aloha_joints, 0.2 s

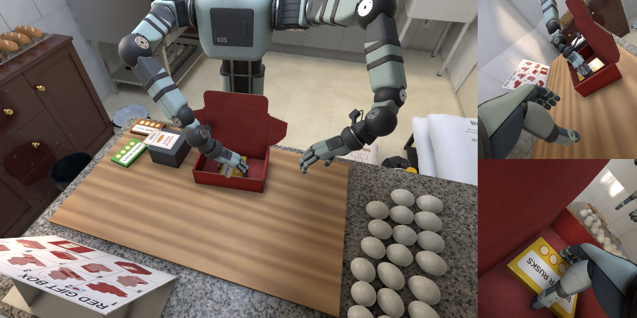R joints 92 9 45 81 8 -20 -91, 455 40 778, -11 1 -99, 6 100 0, 80, tips 13 -9 104, 18 83 105, 3 84 105, -11 84 102. L joints 119 38 4 72 -35 -52 -75, 535 295 933, -4 -16 -99, -29 95 -14, 62, tips 12 -2 105, 18 -77 105, 3 -76 105, -10 -77 102. Torso joints 735. Base. Camera 1055 166 1514, -66 -11 -75, -14 99 -2
[2.081, 0.670, 0.076, 1.260, -0.619, -0.911, -1.307, 0.77, 0.012, -0.002, 0.105, 0.018, -0.077, 0.105, 0.003, -0.076, 0.105, -0.010, -0.077, 0.102, 1.610, 0.158, 0.782, 1.408, 0.147, -0.341, -1.586, 0.99, 0.013, -0.009, 0.104, 0.018, 0.083, 0.105, 0.003, 0.084, 0.105, -0.011, 0.084, 0.102, 0.735, 0.000, 0.000, 0.000]

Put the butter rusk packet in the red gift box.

[2.080, 0.670, 0.076, 1.259, -0.619, -0.911, -1.306, 0.78, 0.013, -0.002, 0.105, 0.018, -0.077, 0.105, 0.003, -0.077, 0.105, -0.010, -0.077, 0.102, 1.608, 0.157, 0.782, 1.404, 0.147, -0.345, -1.586, 1.00, 0.013, -0.010, 0.104, 0.018, 0.084, 0.105, 0.003, 0.085, 0.105, -0.011, 0.085, 0.102, 0.735, 0.000, 0.000, 0.000]
